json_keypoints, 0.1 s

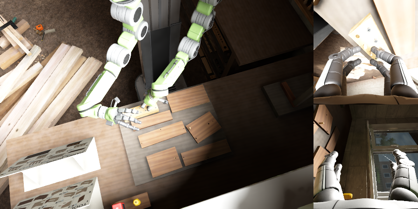R 517 -294 1121, 53 85 0, 0 0 100, 126, tips 18 -75 146, 18 74 147, -18 74 147, -18 -74 147. L 347 -211 898, -19 -28 -94, 82 -57 0, 22, tips 18 19 146, 18 -19 146, -18 -19 146, -18 19 146. Base. Camera 901 -286 2208, -37 9 -92, 29 96 -2
{"right": {"points": [453.7, -395.7, 1121.3, 516.9, -293.8, 1048.2, 517.3, -293.9, 1194.3], "thumb": [18.5, -74.6, 146.5], "index": [18.4, 73.5, 147.1], "middle": [-18.4, 73.6, 147.1], "ring": [-18.4, -73.8, 146.8]}, "left": {"points": [370.6, -178.1, 1010.8, 364.5, -223.3, 897.8, 330.1, -199.3, 897.8], "thumb": [18.0, 19.1, 146.4], "index": [18.4, -18.8, 146.3], "middle": [-18.4, -18.9, 146.2], "ring": [-18.4, 18.9, 146.3]}, "base": [0.0, 0.0, 0.000]}

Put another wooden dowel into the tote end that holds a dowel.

{"right": {"thumb": [18.5, -75.4, 146.1], "index": [18.4, 73.4, 147.1], "middle": [-18.4, 73.5, 147.1], "ring": [-18.4, -73.0, 146.7]}, "left": {"points": [369.7, -177.5, 1005.4, 363.7, -222.7, 892.4, 329.3, -198.7, 892.4], "thumb": [17.9, 19.2, 146.4], "index": [18.4, -19.5, 146.1], "middle": [-18.4, -19.0, 146.1], "ring": [-18.4, 18.4, 146.2]}, "base": [-0.1, 0.0, 0.000]}
